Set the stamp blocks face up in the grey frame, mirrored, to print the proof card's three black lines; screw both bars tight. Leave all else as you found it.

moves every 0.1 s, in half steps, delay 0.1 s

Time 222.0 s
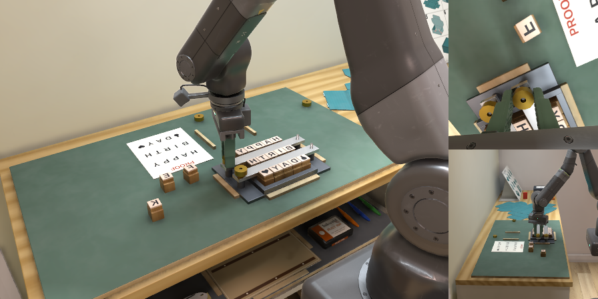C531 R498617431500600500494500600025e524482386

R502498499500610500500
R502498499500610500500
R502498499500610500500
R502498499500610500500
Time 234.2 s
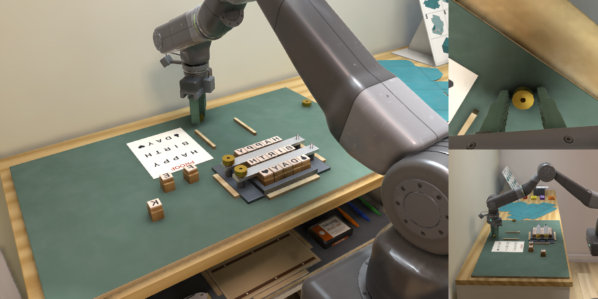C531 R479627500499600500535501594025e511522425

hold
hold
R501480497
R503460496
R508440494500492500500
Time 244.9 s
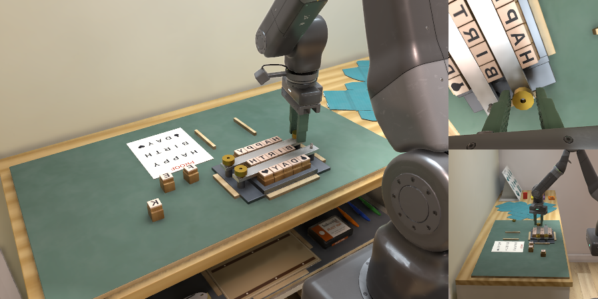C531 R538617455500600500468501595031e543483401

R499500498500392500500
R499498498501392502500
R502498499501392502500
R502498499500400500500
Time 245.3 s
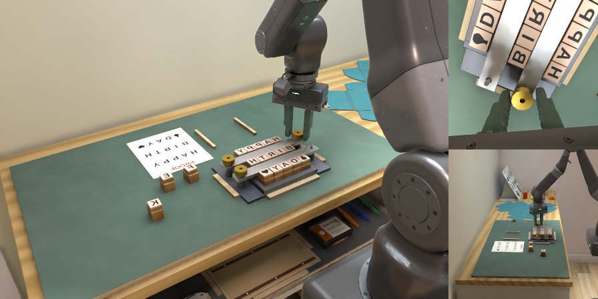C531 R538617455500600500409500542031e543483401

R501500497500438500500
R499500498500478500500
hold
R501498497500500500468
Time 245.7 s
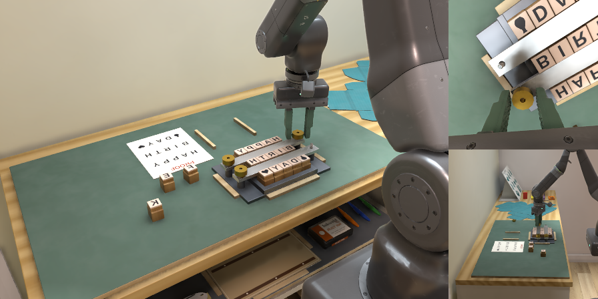C531 R538617455500600500400500495031e543483401

R501498497
hold
hold
R499498498500508500500
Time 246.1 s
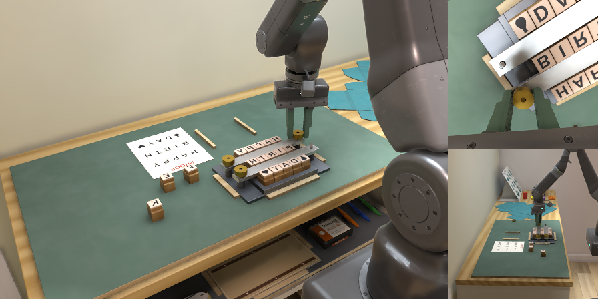C531 R539617455500600500400500495025e543483401

R499498498500546500500
R499498498500586500500
R499498498500604500500
R499498498500608500500
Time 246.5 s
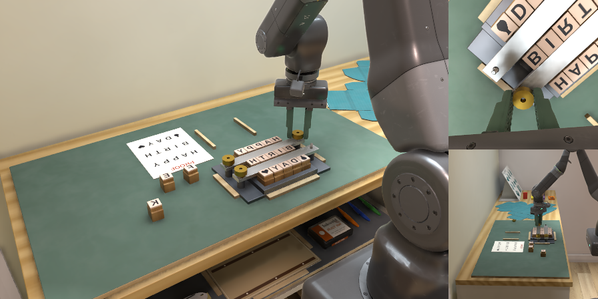C531 R539617455500600499404500528025e543483401

R499498498500608500500
R499498498500608500500
R499498498500608500500
R499498498500608500500
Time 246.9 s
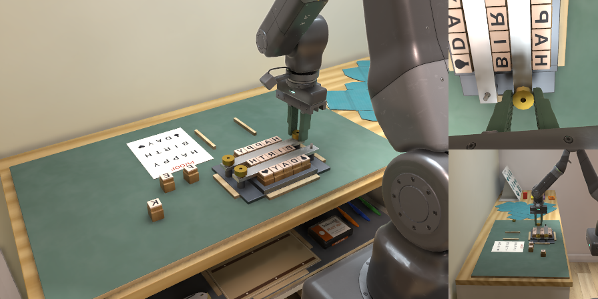C531 R539617455500600500454500589025e543483401

R499498498500608500500
R499498498500608500500
R499498498500608500500
R499498498500608500500
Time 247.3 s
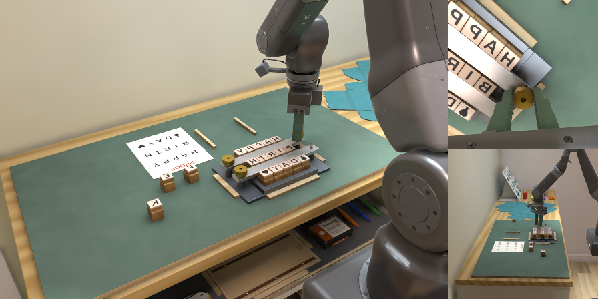C531 R539617455499600500534500594025e543483401

R499498498500608500500
R499498498500608500500
R499498498500608500500
R499498498500608500500
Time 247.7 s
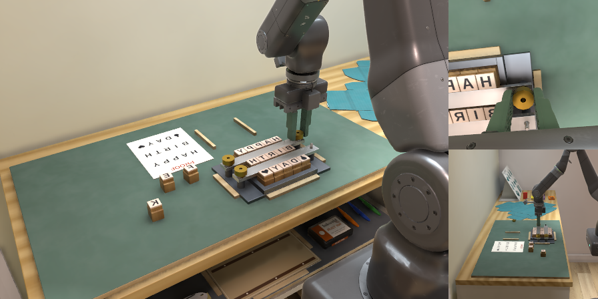C531 R539617455500600500592500540025e543483401

R499498498500608500500
R499498498500608500500
R499498498500608500500
R499498498500608500500
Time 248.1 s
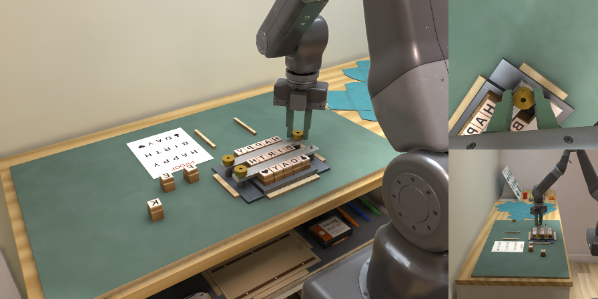C531 R539617455500600500592500460025e543483401

R499498498500608500500
R499498498500608500500
R499498498500608500500
R499498498500608500500
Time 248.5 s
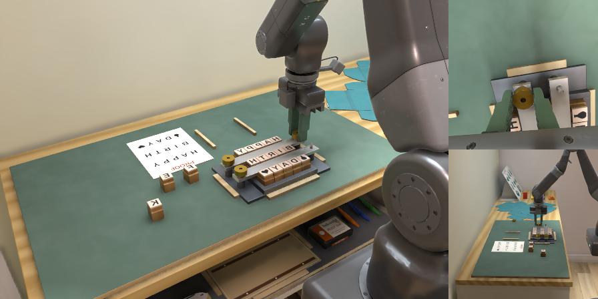C531 R539617455500600500534500406025e543483401

R499498498500608500500
R499498498500608500500
R499498498500608500500
R499498498500600500500
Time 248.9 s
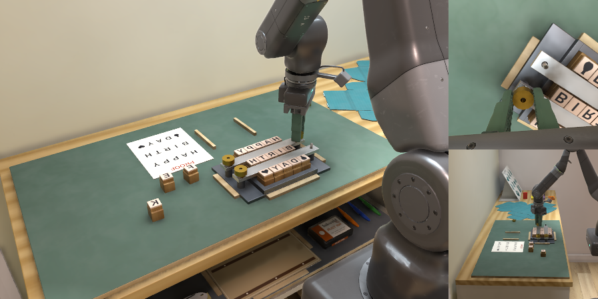C531 R539617455501600500454500411025e543483401

R499498498500562500500
R499498498500522500500
hold
hold
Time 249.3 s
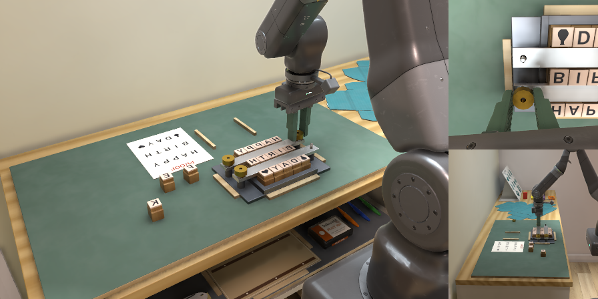C531 R539617455501600500418500443025e543483401

R499498498501498502510
R499498498501498502507
hold
R499498498500500500500
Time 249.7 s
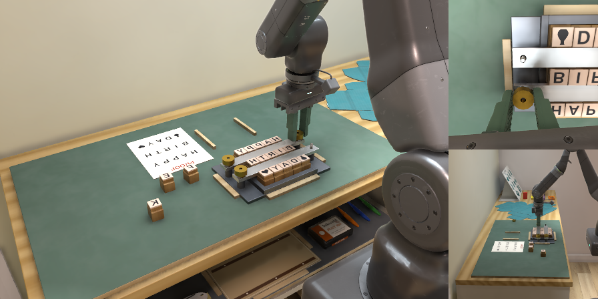C531 R539617455500600500418500442025e543483401

hold
hold
R501500497500492500500
R501500497500454500500
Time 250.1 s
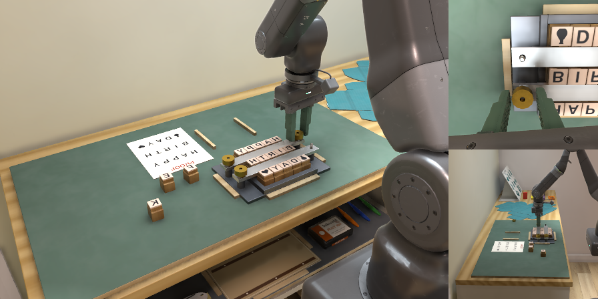C531 R538617455500600500419500442032e543483401

R501498497500412500500
R501498497500392500500
R502498499500390500500
R502500499500390500500
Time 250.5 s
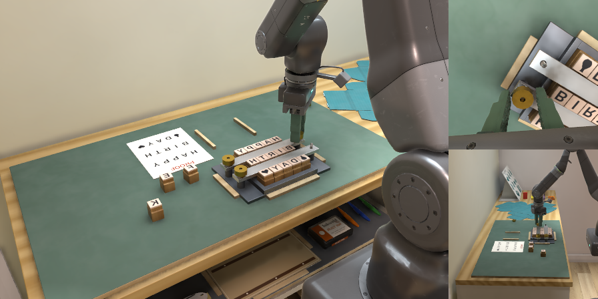C531 R538617455500600500461500408032e543483401

R501500497500390500500
R499498498500390500500
R499498498500390500500
R501498497500390500500
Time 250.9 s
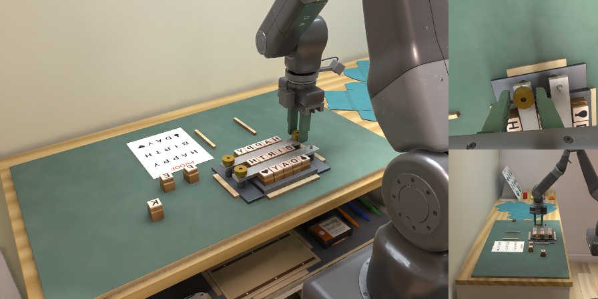C531 R538617455500600500551500414032e543483401

R501498497500390500500
R501498497500390500500
R501500497500390500500
R502500499500390500500
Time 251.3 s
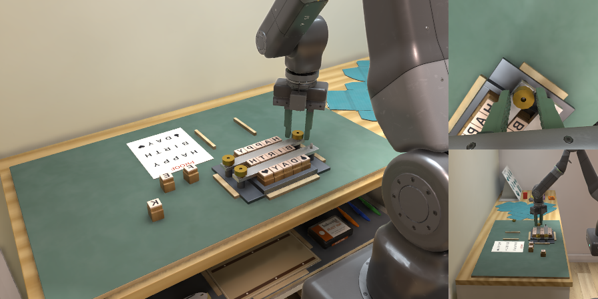C531 R538617455500600500598500479032e543483401

R500498500500388500500
R499498498500388500500
R501498497500390500500
R501498497500390500500
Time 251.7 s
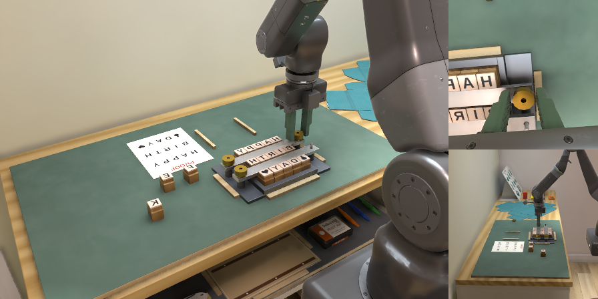C531 R538617455500600500581500559032e543483401

R501498497500390500500
R499500498500390500500
R499500498500390500500
R501498497500390500500
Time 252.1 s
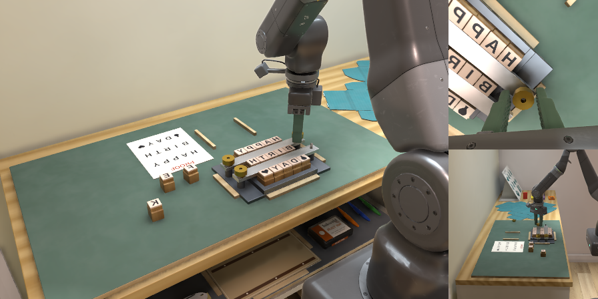C531 R538617455500600499510501599032e543483401

R502498499500390500500
R502498499500390500500
R501500497500390500500
R501498497501390502500
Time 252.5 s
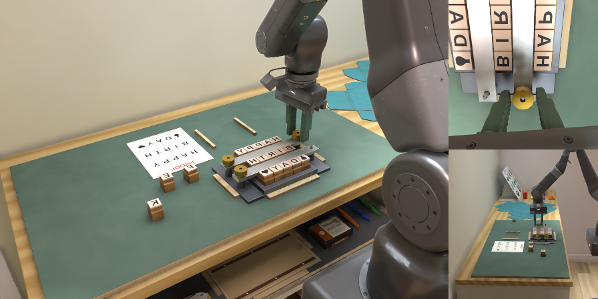C531 R539617455500600499433501575032e543484401

R499498498501388502500
R499498498502388499500
R501500497502398499500
R501500497500436500500
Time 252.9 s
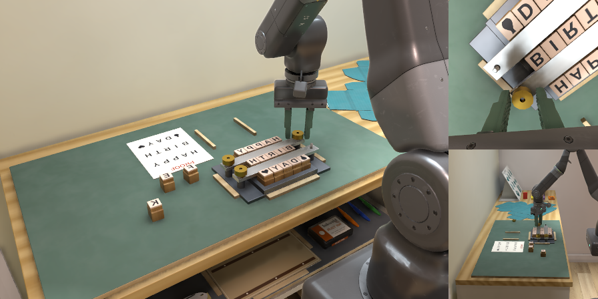C531 R538617455501600500400501501032e543483401

hold
hold
R501498497500500500468
hold
hold
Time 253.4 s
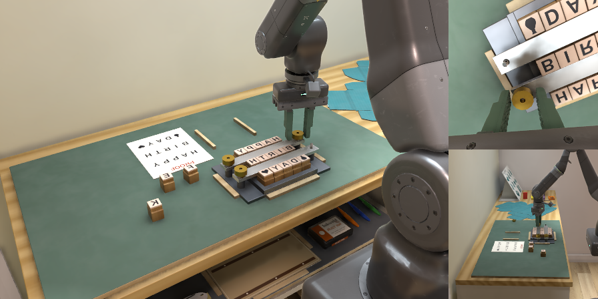C531 R538617455501600500402501482032e543483401

hold
hold
hold
R500498500501508502500
R500498500501546502500
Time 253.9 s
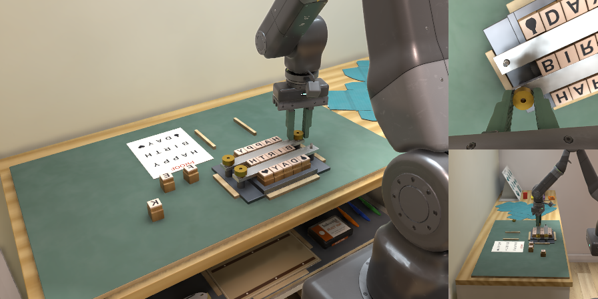C531 R539617455501600500402501482025e543483401

R500498500500588500500
R499498498500608500500
R500498500500610500500
R500498500500610500500
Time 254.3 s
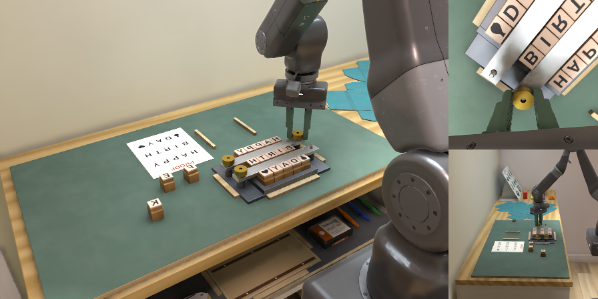C531 R538617455500600499407501536025e543484401

R500498500500610500500
R502498499502610499500
R501498497502610499500
R501498497500610500500
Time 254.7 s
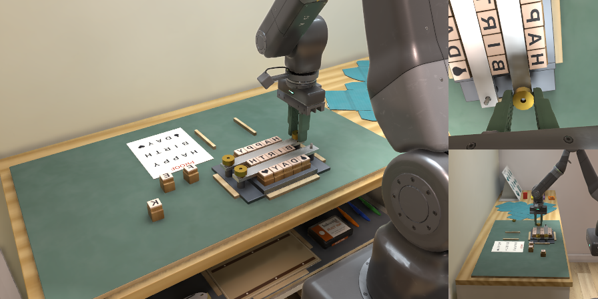C531 R538617455500600499464501593025e543484401

R501498497500610500500
R501498497500610500500
R501498497500610500500
R501498497500612500500
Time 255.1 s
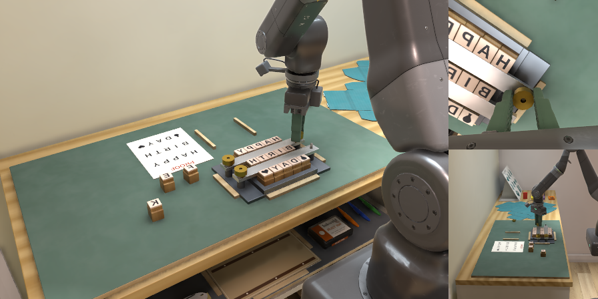C531 R538617455500600500545500589025e543483401

R501498497500612500500
R501498497500610500500
R501498497500610500500
R501498497500610500500
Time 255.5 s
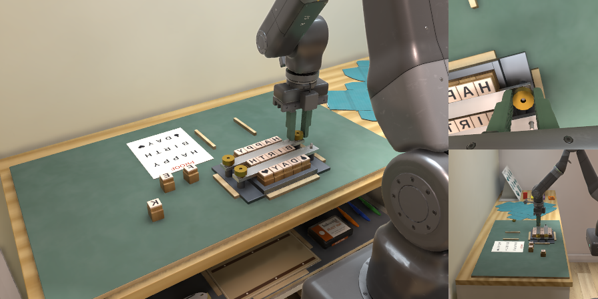C531 R538617455500600500596500526025e543483401

R501498497500610500500
R499498498500610500500
R499498498500610500500
R499498498500610500500
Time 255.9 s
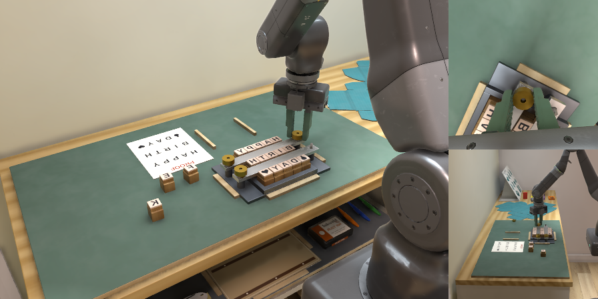C531 R539617455500600500584500446025e543483401

R499498498500610500500
R499498498500610500500
R499498498500610500500
R499498498500610500500
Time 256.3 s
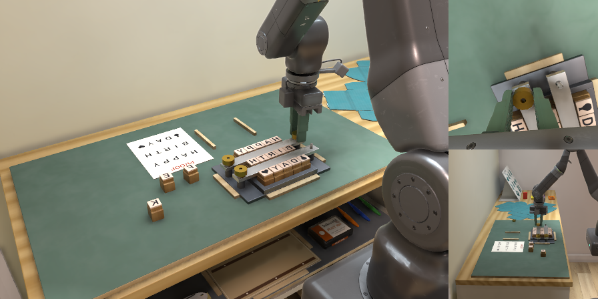C531 R539617455500600501517500401025e543483401

R499498498500610500500
R499498498500610500500
R499498498500604500500
R499498498500564500500
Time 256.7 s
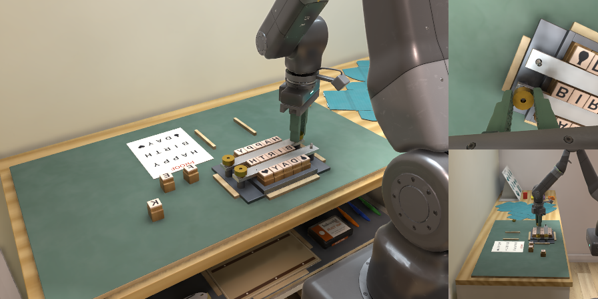C531 R539618455500600500447501415025e543483401

R499498498500522500500
hold
hold
R499498498500500500510
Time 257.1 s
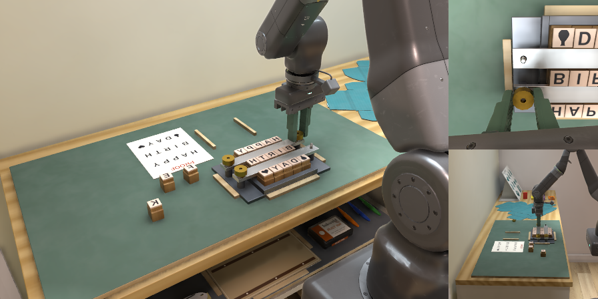C531 R539618455501600500419501442025e543483401

R499498498500500500507
hold
hold
R501498497500492500500
R502500499500454500500
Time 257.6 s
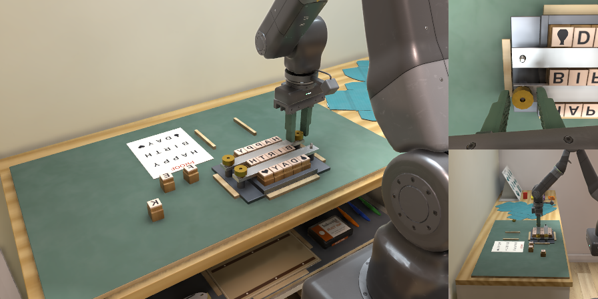C531 R538617455501600500418501442032e543483401

R502500499500412500500
R501498497500394500500
R501498497500392500500
R499498498500392500500
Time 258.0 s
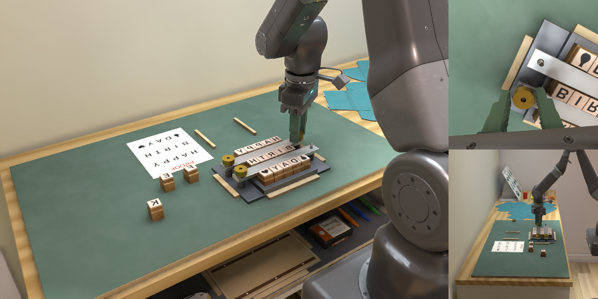C531 R538618455500600500451500413032e543483401

R499500498500390500500
R501498497500390500500
R501498497500392500500
R501498497500392500500
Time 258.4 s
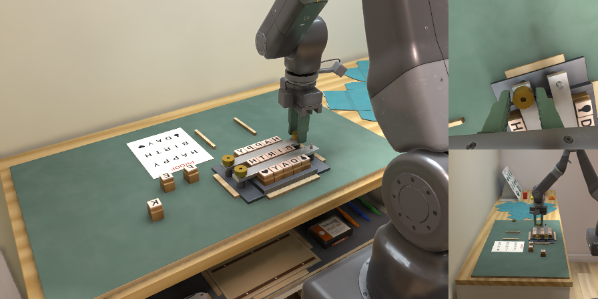C531 R538617455500600501541500409032e543483401

R501500497500390500500
R502500499500390500500
R500498500500392500500
R499498498500392500500
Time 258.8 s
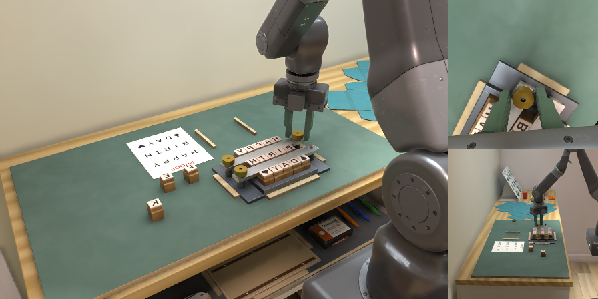C531 R539618455500600500595500468032e543483401

R501498497500390500500
R501498497500390500500
R499498498500392500500
R499500498500392500500
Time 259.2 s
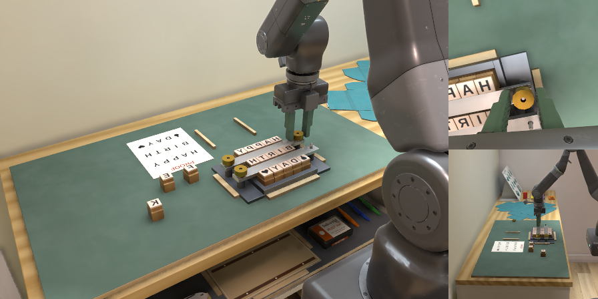C531 R538617455499600500588501548032e543483401

R501500497500390500500
R502498499502390499500
R502498499502398499500
R501498497500436500500
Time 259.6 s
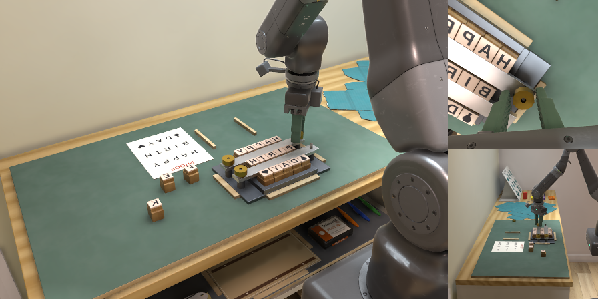C531 R538617455500600500524500597032e543484401

hold
hold
R499500498500500500468
hold
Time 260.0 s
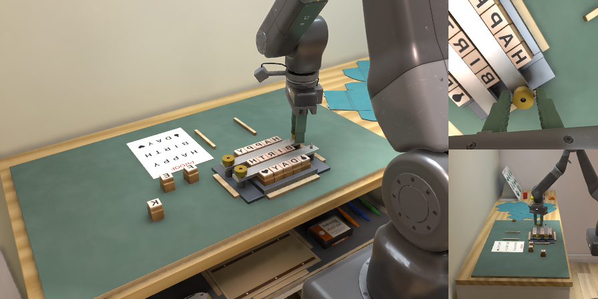C531 R538617455500600500496500600032e543484401

hold
R501498497
hold
hold
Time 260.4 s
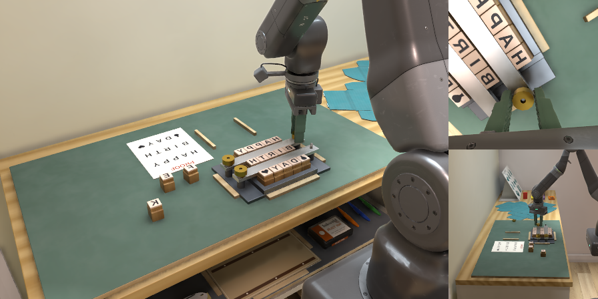C531 R538618455500600499496501600024e543484401

hold
hold
R501498497500546500500
R501498497500592500500
R501498497500608500500
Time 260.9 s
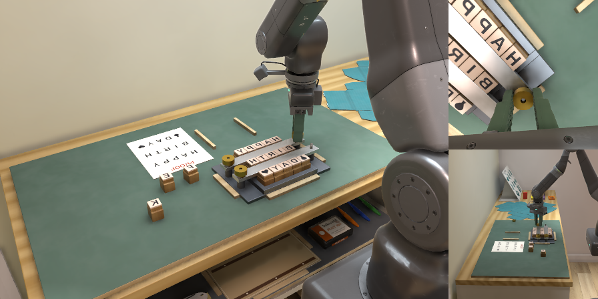C531 R538618455500600500520501598023e543484401

R501498497500610500500
R501498497500610500500
R501498497500610500500
R501498497500610500500
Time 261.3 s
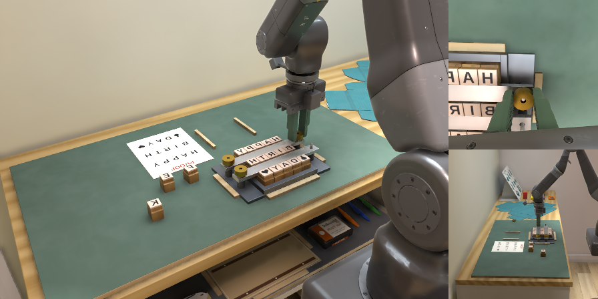C531 R538618455499600500580501560023e543484401

R501498497500610500500
R501498497500610500500
R500498496500610500500
R500498496500610500500
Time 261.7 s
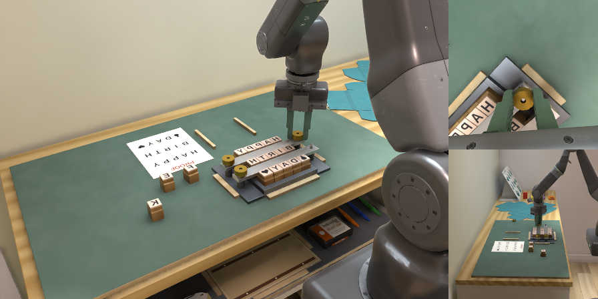C531 R539618455500600500596501472023e543484401

R498498496500610500500
R498498496500610500500
R498498496500610500500
R499498498500612500500
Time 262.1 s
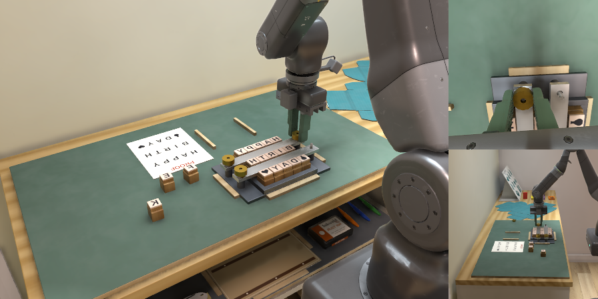C531 R539618455500600500545500411023e543483401

R499498498500606500500
R499498498500570500500
hold
hold
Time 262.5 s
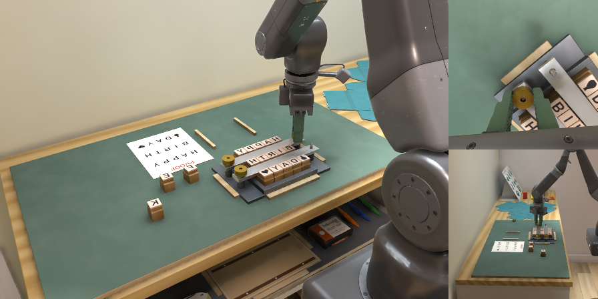C531 R538618455501600500490500401024e543484401

hold
R501498497501506502510
R501498497501506502508
hold
hold
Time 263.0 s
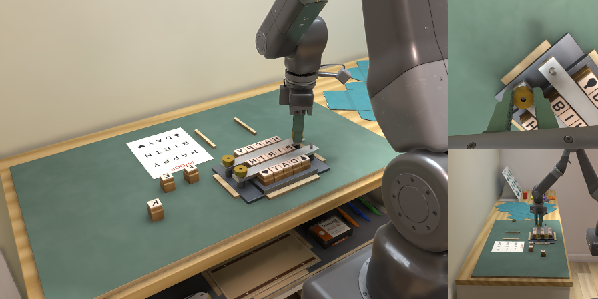C531 R538618455500600500488500401024e543484401

hold
hold
hold
hold
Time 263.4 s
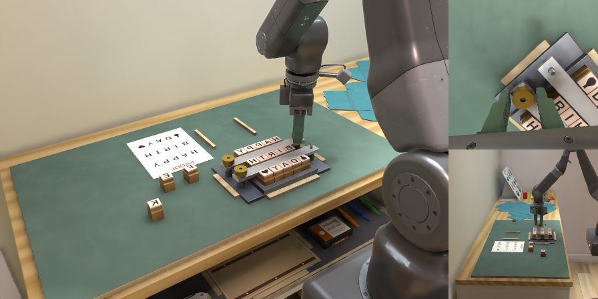C531 R538618455500600500486500401032e543483401

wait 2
R502480504500498500507
R503462512500490500500
R510460531500464500500
R514468553500438500500
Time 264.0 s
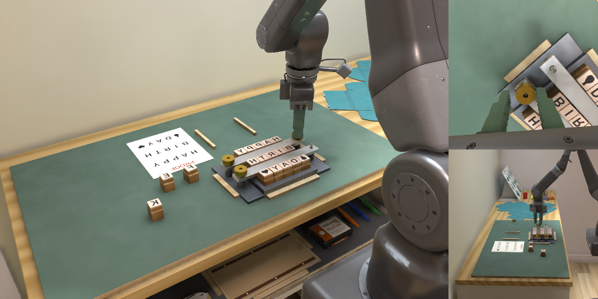C531 R539614456500600500489500401034e544482399

R517480565500424500500
R517490565500418500500
R518496562502416499500
R519498564502416499500
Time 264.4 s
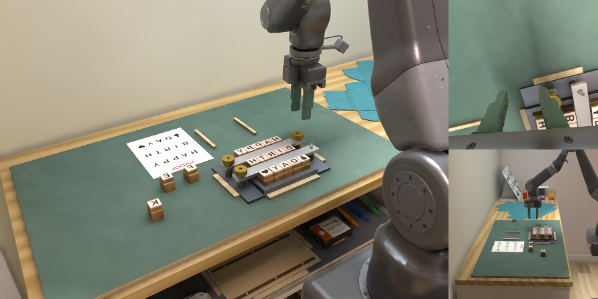C531 R542609469500600500542500409039e547485404

R517498565500416500500
R517498563500416500500
R518498562502416499500
R518498562502416499500
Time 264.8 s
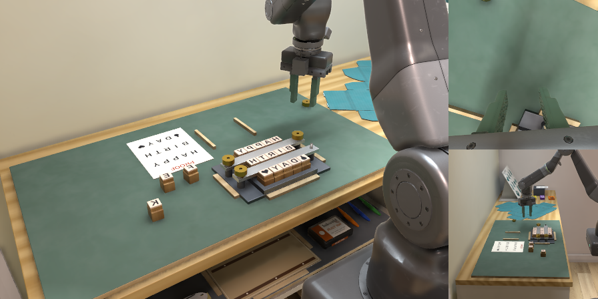C531 R546609484500600500588500452039e548490413

R517500565500416500500
R516500566500416500500
R517500563500416500500
R517500563500416500500
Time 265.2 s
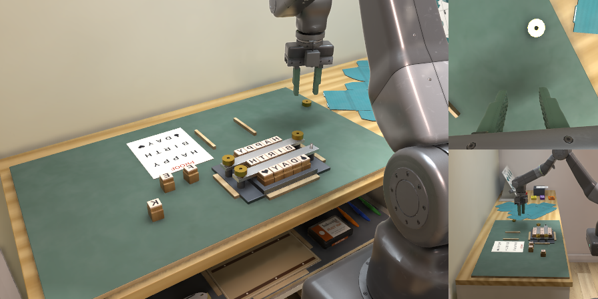C531 R550609498500600500599500513039e550498422

R517506563503418501500
R517512560503424501500
R513518547502448499500
R508522531500474500500
